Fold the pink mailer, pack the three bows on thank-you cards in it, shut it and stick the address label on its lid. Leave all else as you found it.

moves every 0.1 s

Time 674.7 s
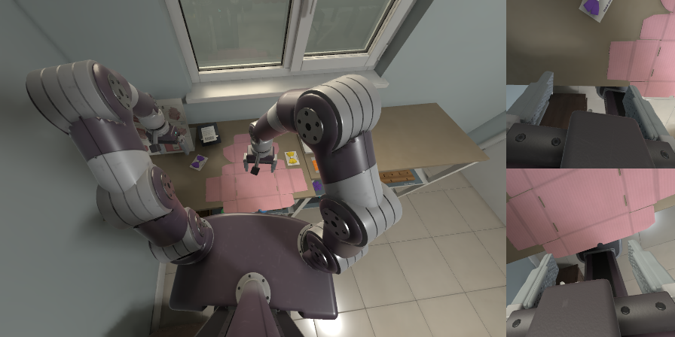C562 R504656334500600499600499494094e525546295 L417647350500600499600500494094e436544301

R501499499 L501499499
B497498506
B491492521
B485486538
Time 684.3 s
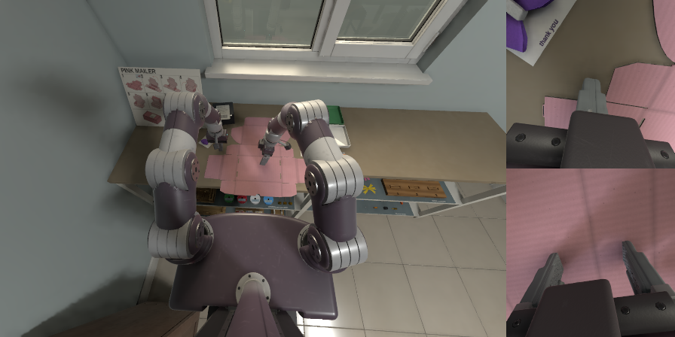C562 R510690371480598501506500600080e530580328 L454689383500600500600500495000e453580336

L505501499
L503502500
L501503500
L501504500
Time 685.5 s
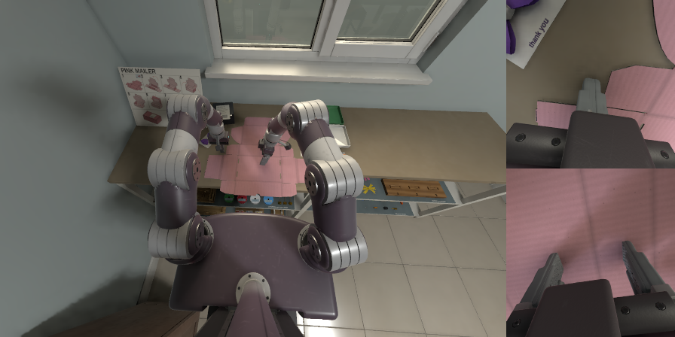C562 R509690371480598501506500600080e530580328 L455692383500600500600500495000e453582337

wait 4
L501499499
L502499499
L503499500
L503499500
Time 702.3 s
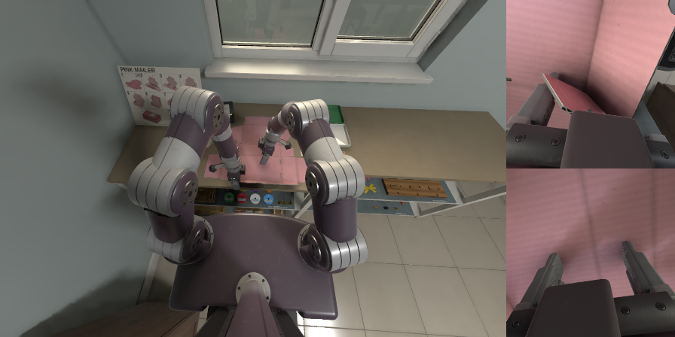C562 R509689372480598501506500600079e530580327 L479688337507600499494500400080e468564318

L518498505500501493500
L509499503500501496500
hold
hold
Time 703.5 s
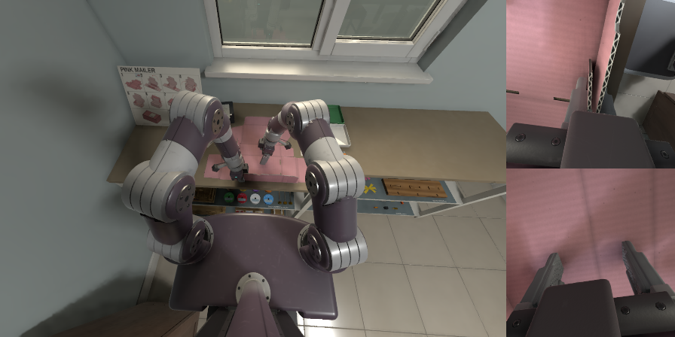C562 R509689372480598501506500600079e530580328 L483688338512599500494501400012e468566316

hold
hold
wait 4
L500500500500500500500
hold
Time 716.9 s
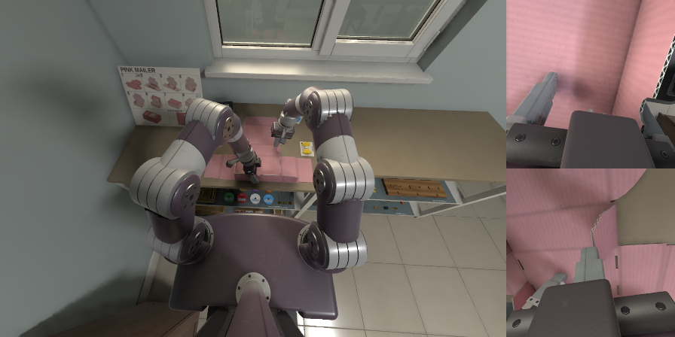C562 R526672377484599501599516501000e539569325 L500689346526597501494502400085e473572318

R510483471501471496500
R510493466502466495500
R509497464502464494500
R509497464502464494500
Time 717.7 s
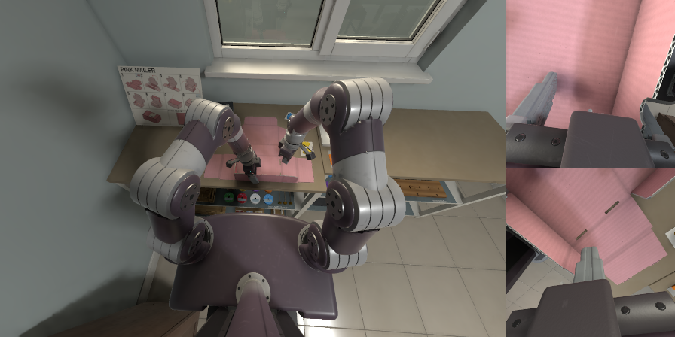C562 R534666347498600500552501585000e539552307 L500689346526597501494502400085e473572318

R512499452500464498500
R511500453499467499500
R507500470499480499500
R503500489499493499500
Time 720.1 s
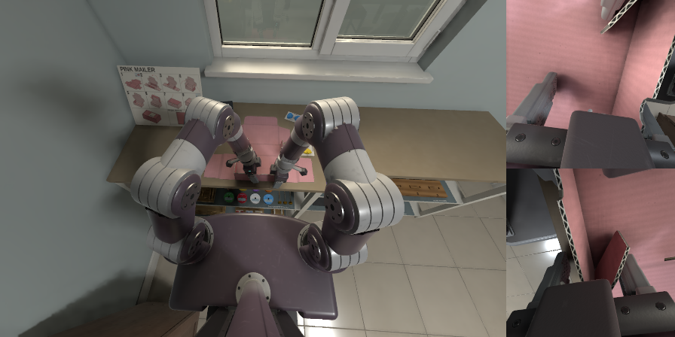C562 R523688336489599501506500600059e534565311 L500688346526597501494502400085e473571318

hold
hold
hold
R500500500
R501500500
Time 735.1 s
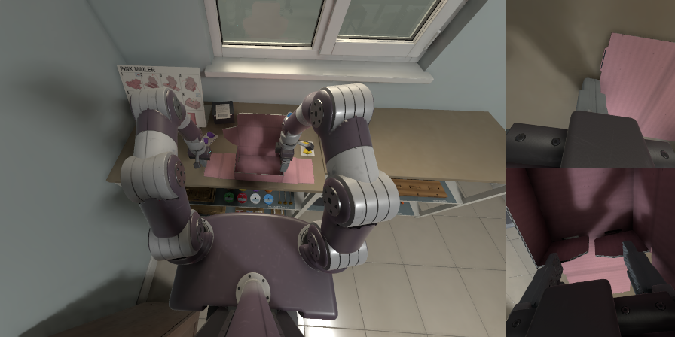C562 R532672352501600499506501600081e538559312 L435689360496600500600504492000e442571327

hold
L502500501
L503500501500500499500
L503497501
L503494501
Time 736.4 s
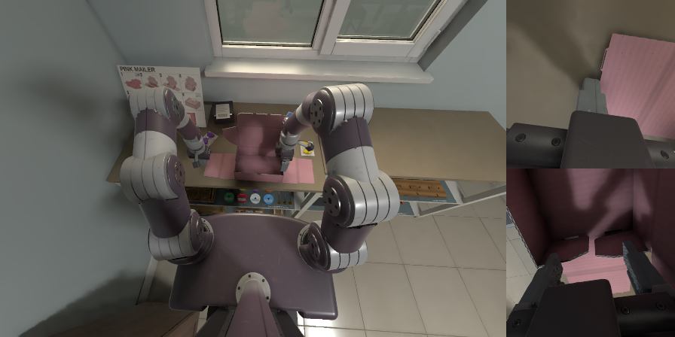C562 R532672352501600499506501600081e538559312 L435689360497600500600503492000e442570327

L502504501
L503501500
L503496499499500498500
L503492499499500495500
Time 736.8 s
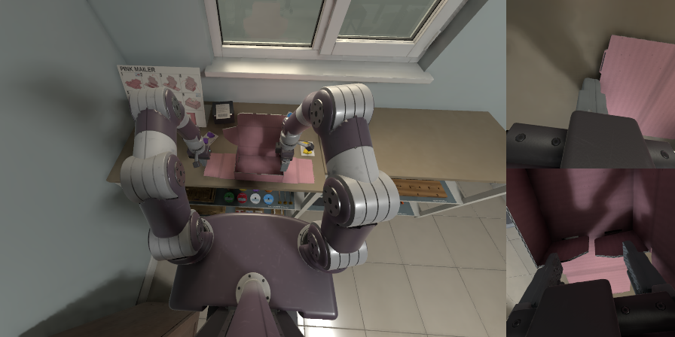C562 R532672352501600499506501600081e538559312 L435688360499600500600501492000e442571327

L504489499499500490500
L506487499499500486500
L508485499498500483500
L510484499498501482500
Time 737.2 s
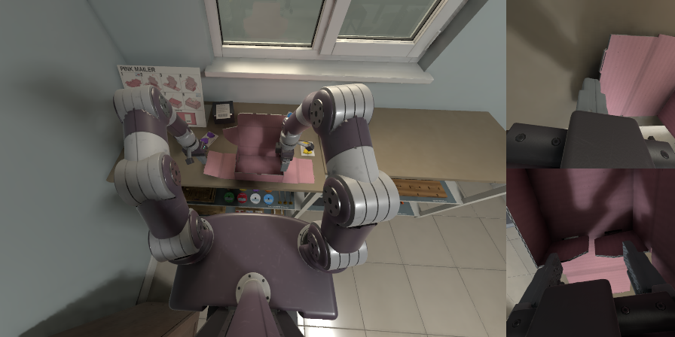C562 R532672352501600499506501600081e538559312 L437682360520598498598479492000e436568325

L514485499499501482500
L517486499499500484500
L520491499500500490500
L519496498500500495500
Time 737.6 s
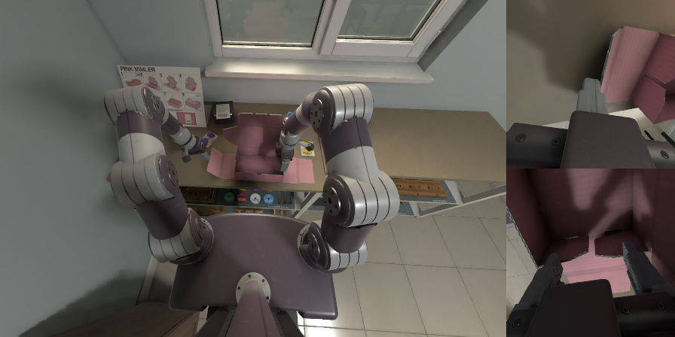C562 R532672352501600499506501600081e538559312 L444677359538592498592462492000e433567323

L512499499
L505500500
hold
hold
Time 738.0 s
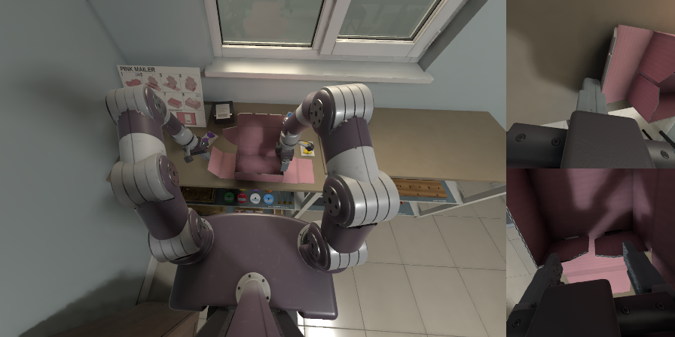C562 R532672352501600499506501600081e538559312 L446677359539592498592461492000e434567323

L487506501500500500540
L476510502499500500540
L486503502499501499540
L504493501500500499531
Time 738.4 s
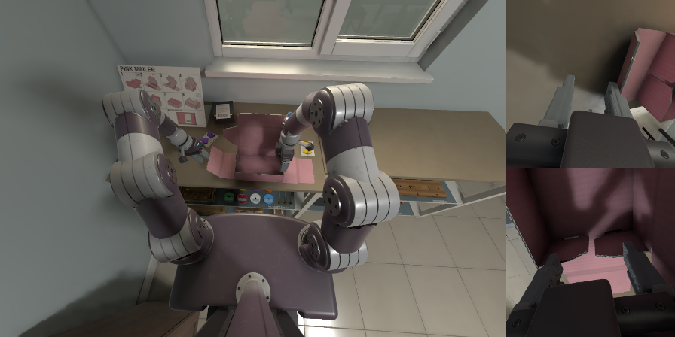C562 R532672352501600499506501600081e538559312 L440678360541591497591459492057e430570324

L515486500500500499500
L520483499500500499500
L523482498501500498500
L527482498502500498500
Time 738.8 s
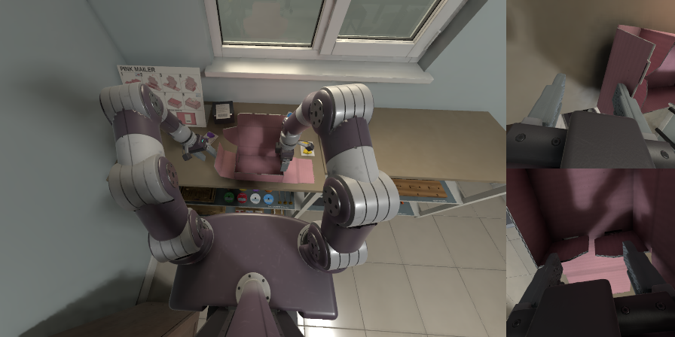C562 R532672352501600499506501600081e538559312 L447672359542591498590458492064e434564321

L531484498502500497500
L534487498502500497500
L536492498501500497500
L536496498500500497500
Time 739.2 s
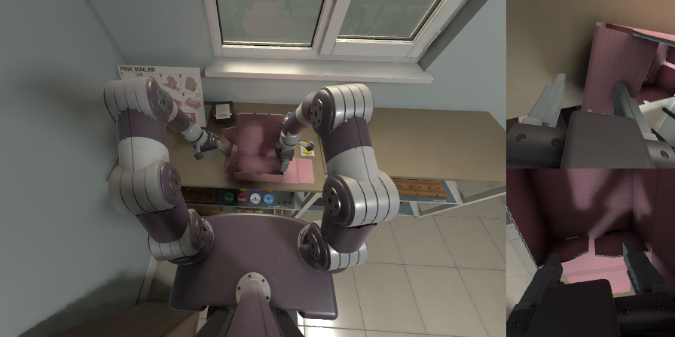C562 R532672353501600499506501600081e538559312 L462666358546589501589454491064e441559318

L534501498
L532505498
L528509498499500499500
L523510498
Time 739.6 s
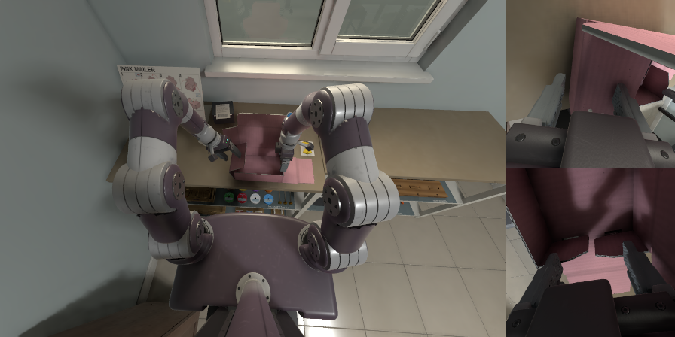C562 R532672352501600499506501600081e537559312 L475668357547588500588453492065e448560318

L513507499
hold
hold
hold
L500503501500501500460
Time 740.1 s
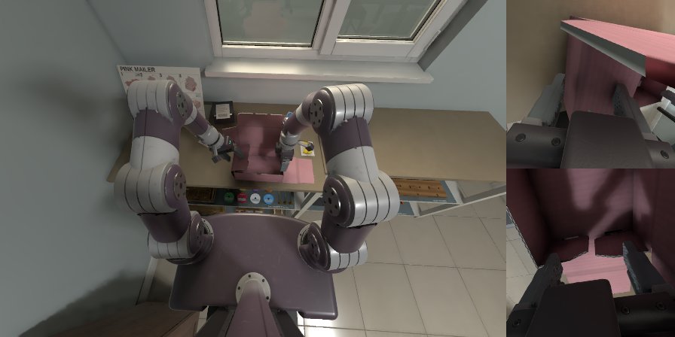C562 R532672352501600499506501600081e537559312 L477669356547588500588453492065e450561319

L501504501
L501504501
L500504501500500501500
L500508501501500504500
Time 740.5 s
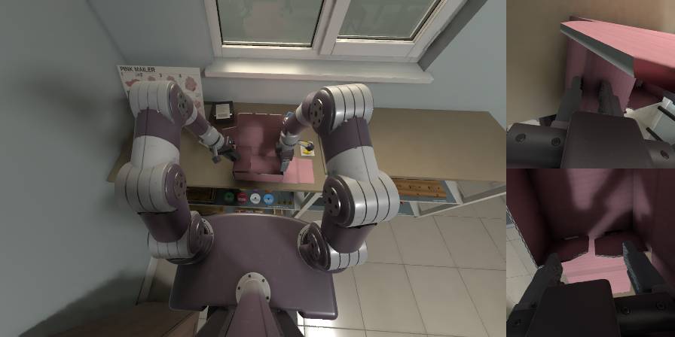C562 R532672353501600499506501600081e537559312 L477670356548588500588453491026e450561320

L501513501501499509500
L501514500501499514500
L501513500501500517500
L501514500501500519500
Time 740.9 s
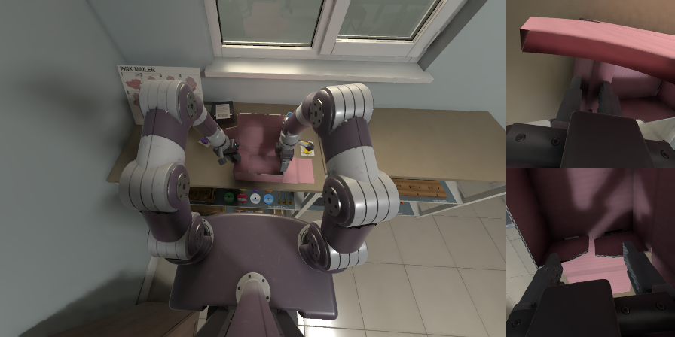C562 R532672353500600499506501600081e537559312 L477675356531595502595469491025e456561320

L501514501502499518500
L501509502502500511500
L500504501501500505500
hold
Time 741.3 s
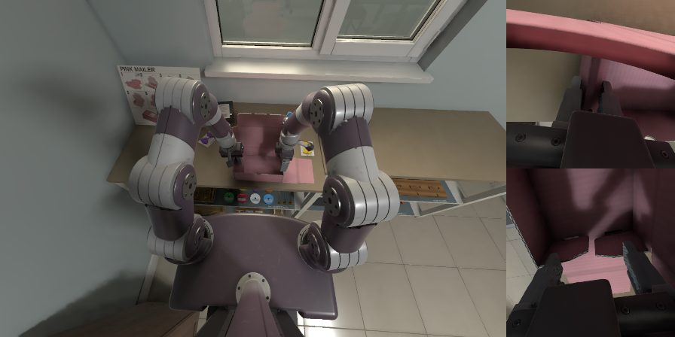C562 R531672352500600499506501600081e537559312 L478678356515599504599485491025e462561321

L499501501
hold
L499501501500500501519
L501502501500500504500
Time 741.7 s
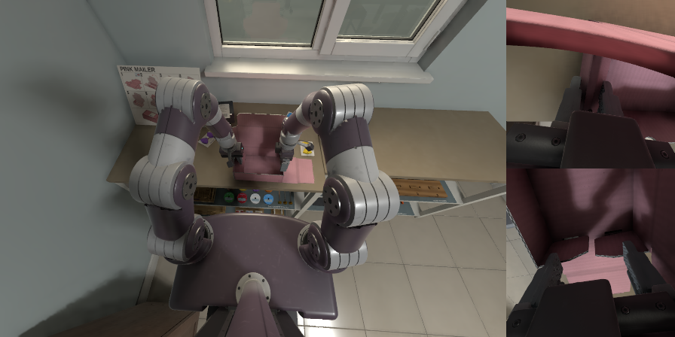C562 R532672352500600499506501600081e537559312 L477678356515599504599486491040e462561321

L503503501501500508500
L503503503506500509500
L502502506511500508500
L502501507514500507500
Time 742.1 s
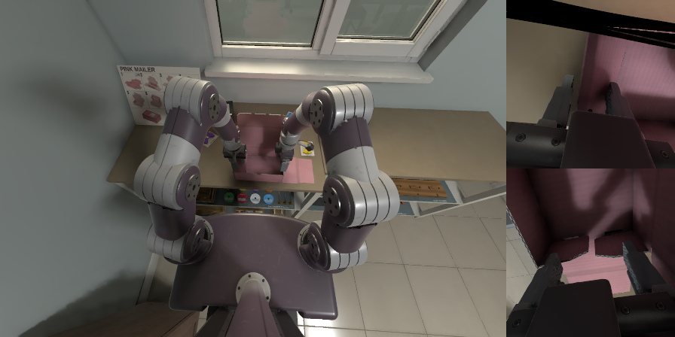C562 R532672352500600499506501600081e537559312 L478679357503599512600498491044e467560320

L503501508515500505500
L503501508515501505500
L502501508516501506500
L502501507516500506500
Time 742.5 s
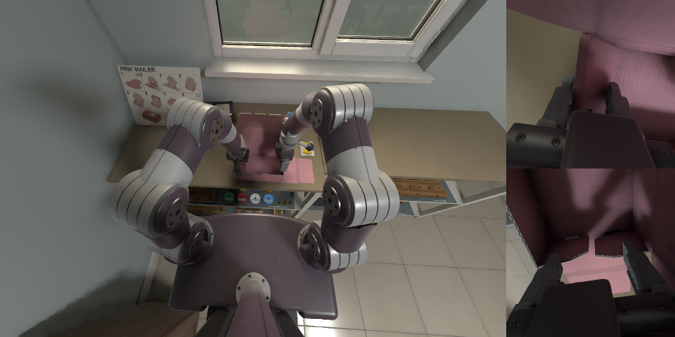C562 R532672353500600499506501600081e537559312 L480680360496594534599508490044e468567307

L501501507515500505500
L501501505510500503500
L502501502
hold
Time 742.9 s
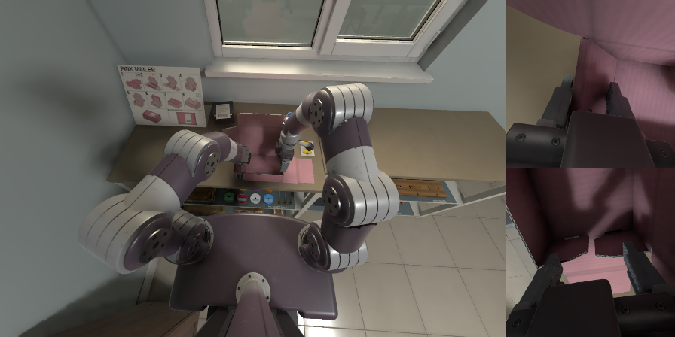C562 R532672353501600498506501600081e538559313 L480680362493587548599513491045e466574297

hold
R501496498
R501481498 L501502500499500501500
R501481500 L498506499500500505500
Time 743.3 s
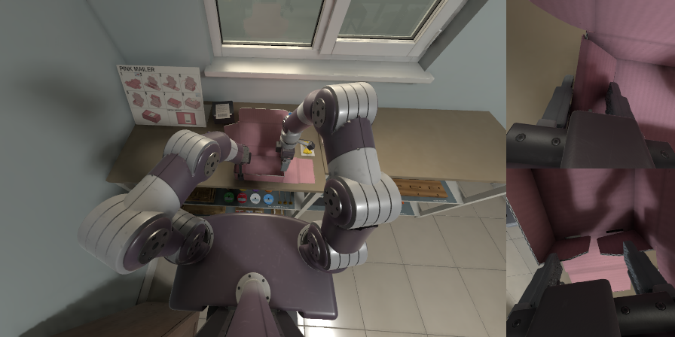C562 R532668351500600497506503600083e538556309 L480680362492588548599513491045e466574296

R500491499 L495509498500500507500e508508506
L496508498500500505500e507506506
Le503503503
L499501499500500501500
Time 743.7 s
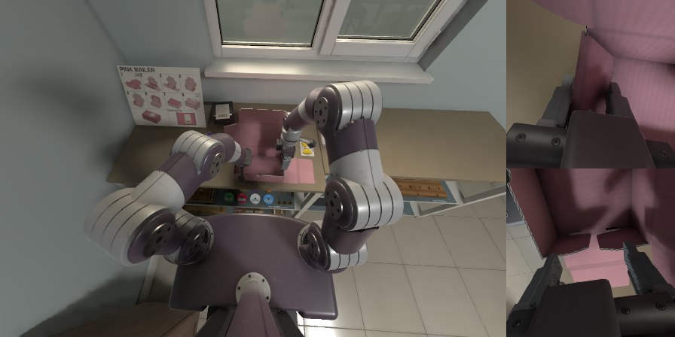C562 R532666351500600497506503600083e538556309 L479683362487587548598520491045e468576298

hold
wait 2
R499499498 L499500498
L499500497
hold
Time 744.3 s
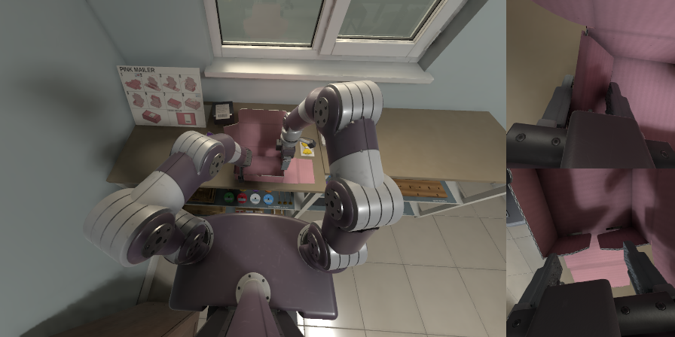C562 R531666351500600497506503600083e538555308 L479683361486587548598520491044e468576298

hold
hold
R515498495501514500460 L496501500500500500490
R529496491501528500460 L493501500500500500490
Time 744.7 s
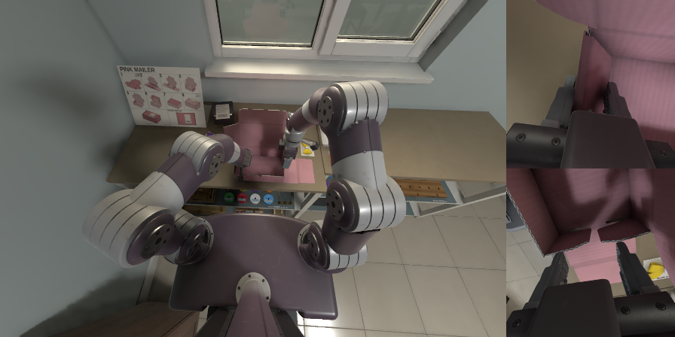C562 R536666350500600498520502598050e539555308 L478683362488587548598519491038e468577297

R534496489501533500460 L494500499500500497490
R535497490501534499460 L496500499499500494490
R533500492501534499475e509498495 L497500500499500493490e494495504
R532504494500534499500e516502497 L498499500500500494490
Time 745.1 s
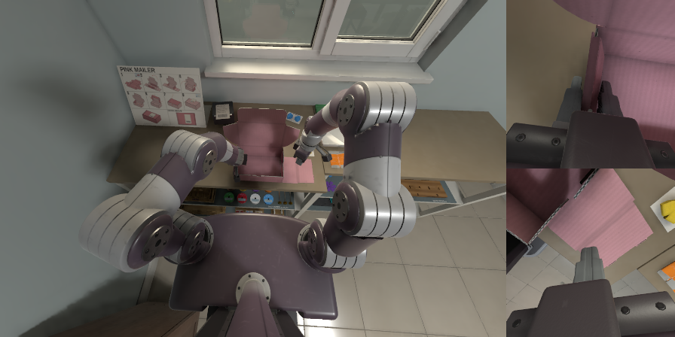C562 R550666346499600500565501576000e547553304 L477683362497588547599508491022e464575298

R531508496500533499500e516505501 L499499500500500497490
R531511497500533499500e516507505 L499500499500499499490
R530512498500533499500 L499500499500499501492
R529514499500533499500 L500500499500500502493
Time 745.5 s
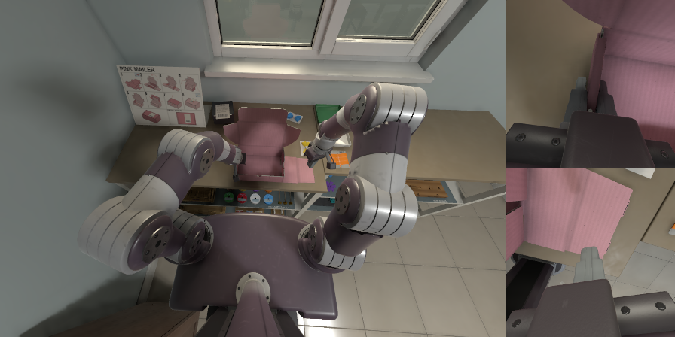C562 R563670345500600500593500536000e554555306 L477682362500588547600505492014e463574298

R527516499500531499500 L500500499501500502493
R526519500500529499500 L499500499501500502493
R525526503501524498500
R522532504501518496500
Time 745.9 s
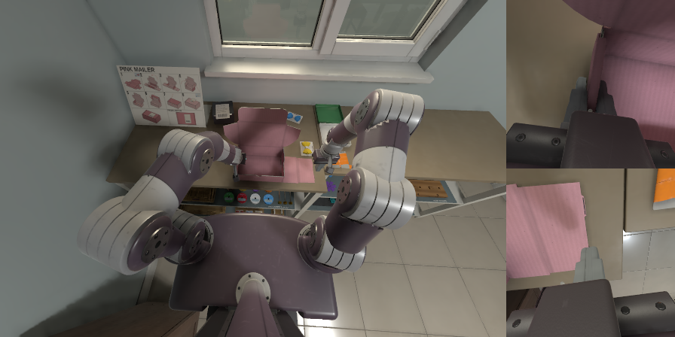C562 R574680346501600499600499497000e561562311 L477682362500588547600504492013e463574297

R513522503500510497500
R503507501
R500500499 L499500499
hold
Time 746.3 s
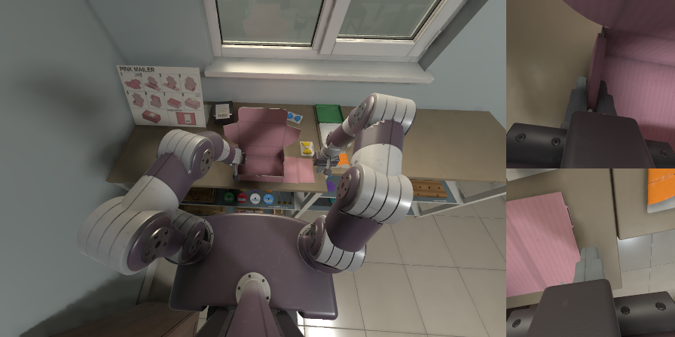C562 R576684347503600499600497492000e563566314 L477682361500588547600504492013e463574297

L499501500501500503509
L499506500
L500510499500501502509
L500514499500501501509
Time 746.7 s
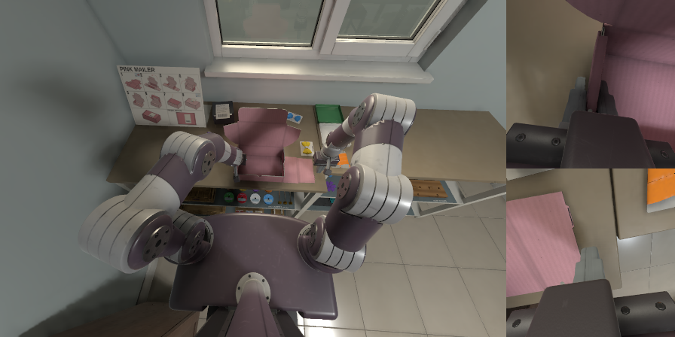C562 R576684347503600499600497492000e563567314 L477685362498588547599506491016e463576298

L499513499
L499508499500500500509
L499508499
L499510499
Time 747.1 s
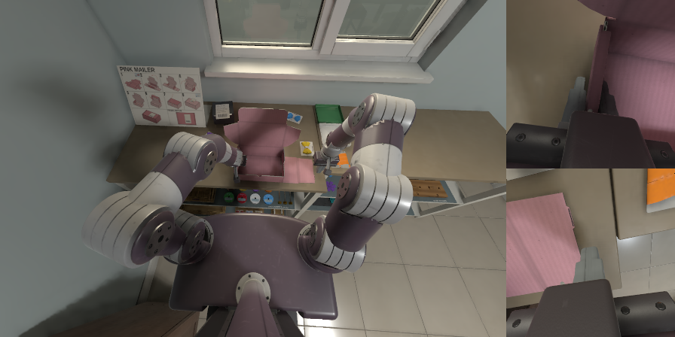C562 R576684347503600499600497492000e563567315 L476687362499589546599506492016e463578299

L499511500
L499511500
L499512500
hold
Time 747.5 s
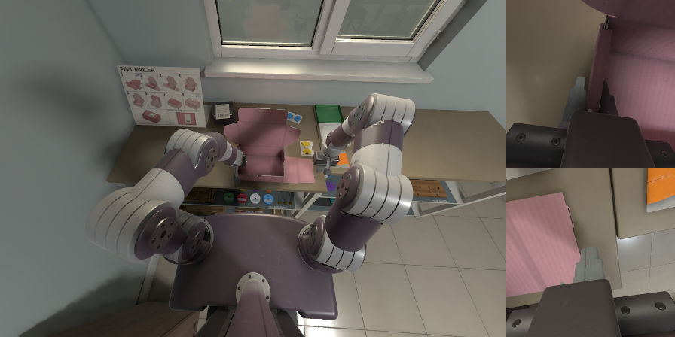C562 R576684347503600499600497492000e563567315 L476687362498589545599506492016e464578301

hold
L499511501
hold
hold
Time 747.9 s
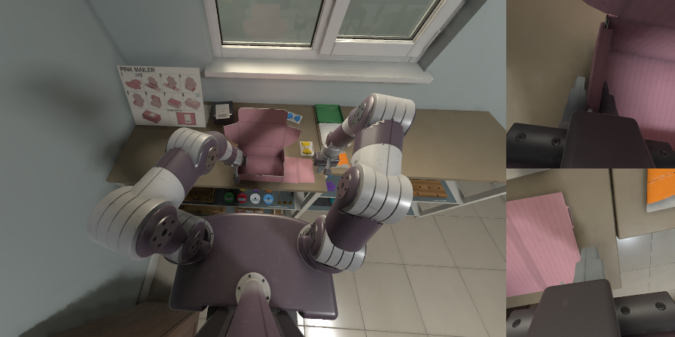C562 R576684347503600499600497492000e563567315 L476687362498590544599506492016e464577302

L499511501
L499511501504500501490
R501505500 L499507501
R504511500e502504501 L499502501504501502493e499507492
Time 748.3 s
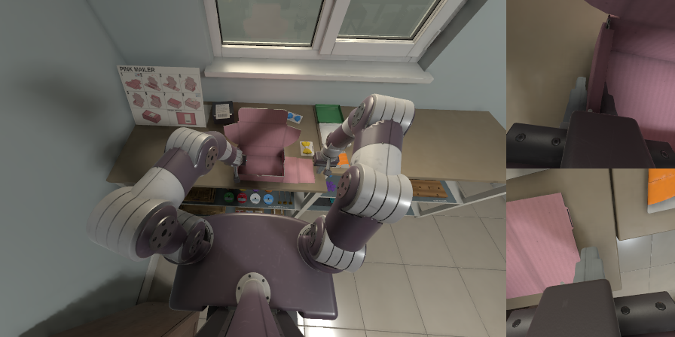C562 R577685347503600499600497492000e563567315 L477687362499590544600504493014e464577302

R504508500e504507503 L498500501504502502493
Re501502501 L498500501504501503493
L498500501504501503500
L498501501
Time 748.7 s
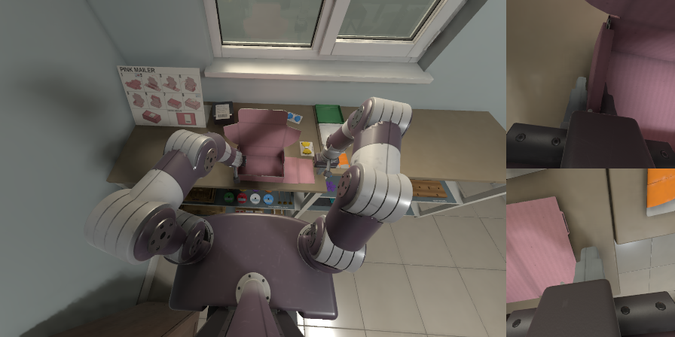C562 R578688347503600499600497492000e564570315 L477687361501589545600503492014e463578300

hold
hold
R499500499
R499502499
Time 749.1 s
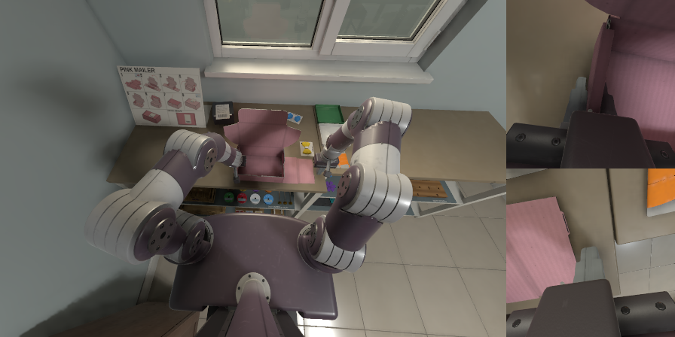C562 R577688347503600499600497492000e564570315 L477688361501589545600503492014e463577300

R499503500
R500504500
R500504499
R499503499
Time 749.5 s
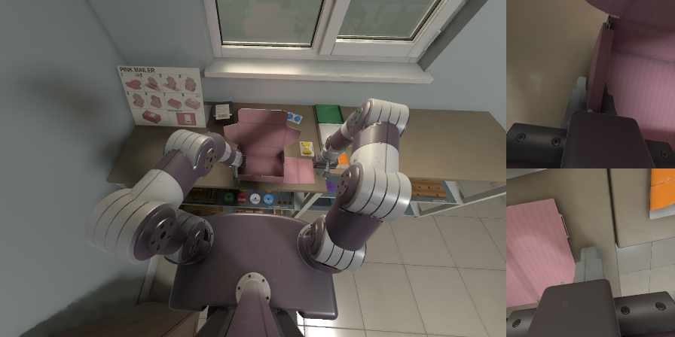C562 R578690347503600499600497492000e564571316 L477688361501590545600503492014e463577300

R499503499
R499499499 L499499499500500500500
hold
hold
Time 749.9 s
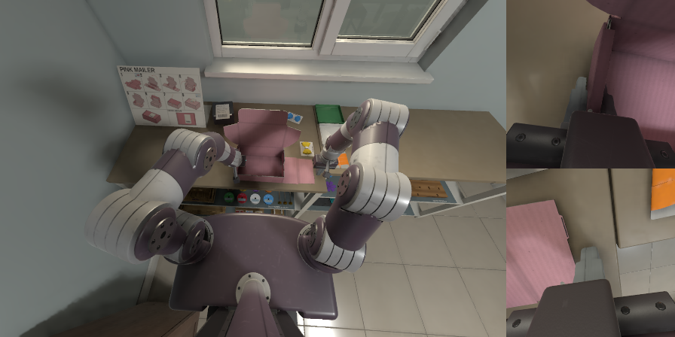C562 R578690346503600499600497492000e565571316 L477688361502590544600502492013e463577300

hold
hold
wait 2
R499499500
R498499500
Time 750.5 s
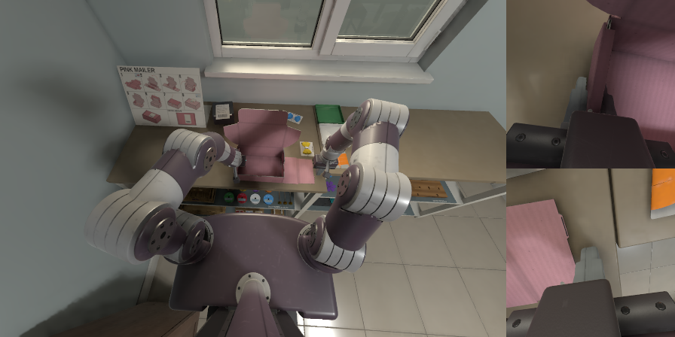C562 R578690346503600499600497492000e564571316 L477687361502590544600502492013e463577300

R497499500
R497499499
R497499499
R497499499
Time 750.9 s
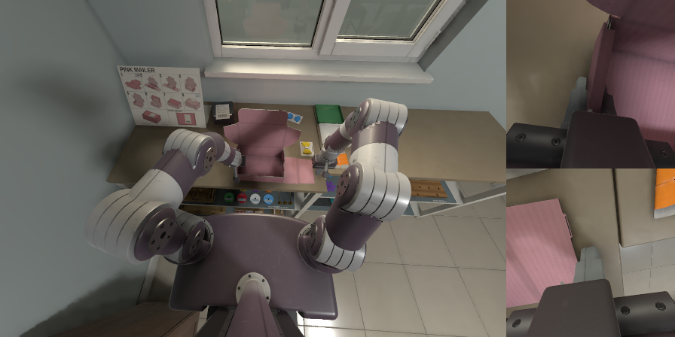C562 R576690347503600499600497492000e564571316 L477687361502590544600502492013e463577300

R497499500
R497499500
R497499499
R496499499
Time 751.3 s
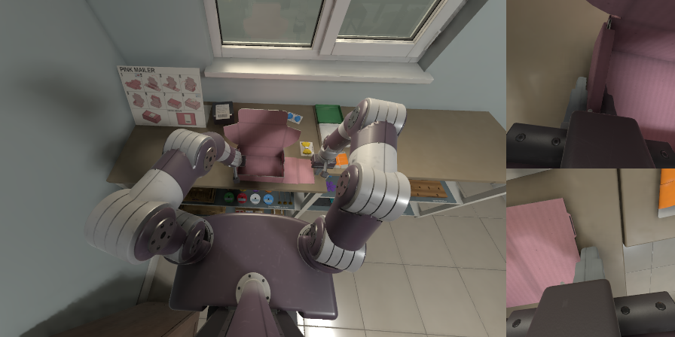C562 R575690347503600499600497492000e563571316 L477687361502590544600502492013e463577300

hold
R497500500
R497500500
R497499499
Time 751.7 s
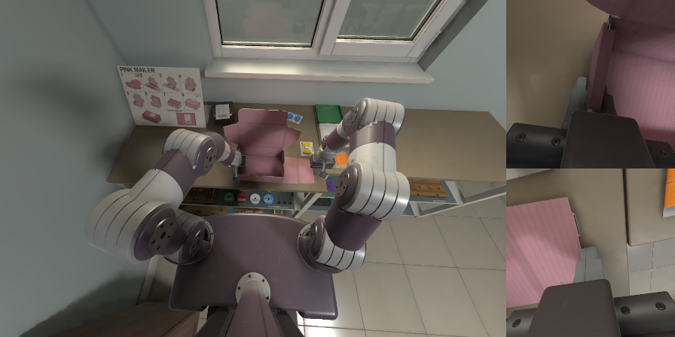C562 R574690347503600499600497492000e562571316 L477687361502590544600502492013e463577300

R496499499 L500500500
R500499499 L500499499500500500500
L500499499
hold
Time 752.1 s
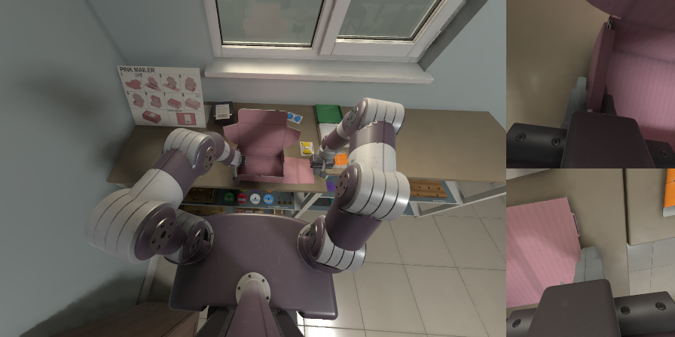C562 R574690347504600499600496492000e562571316 L477687361502590543600501492013e463577300

hold
hold
hold
R498500499501501500500
R498499499
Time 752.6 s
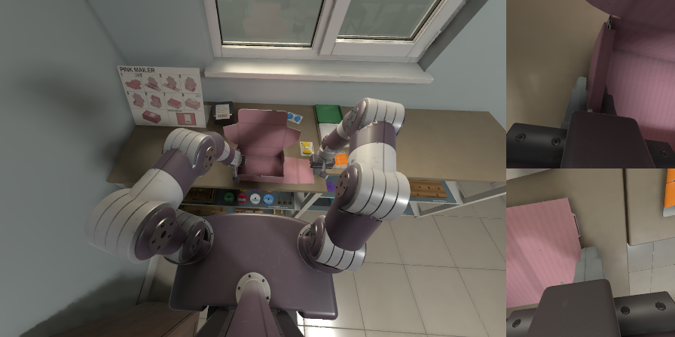C562 R574690347503600500600497491000e562571316 L477687361502590543600501492013e463577300

R498496499
R498493499
R498491500
R498490500
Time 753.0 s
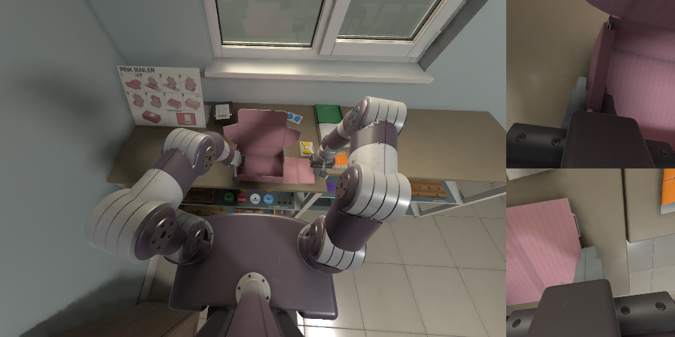C562 R574688347504600500600496491000e562569315 L476687361502590543600501492013e463577301

R497490499
R497492499500500500500
R500501499
R503511499
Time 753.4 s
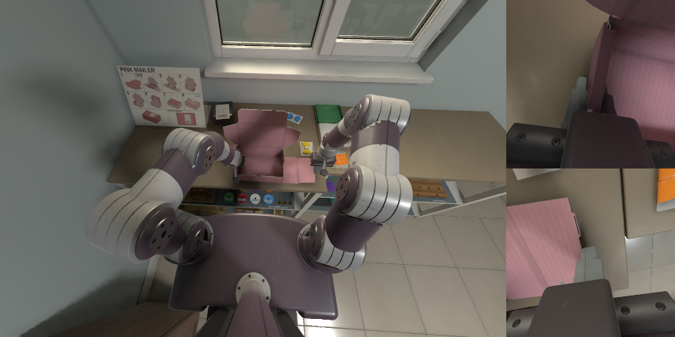C562 R574686347504600500600496491000e561567314 L477687361502590543600501492013e463577301

R503513499
R501509499
R499504499
R497499500
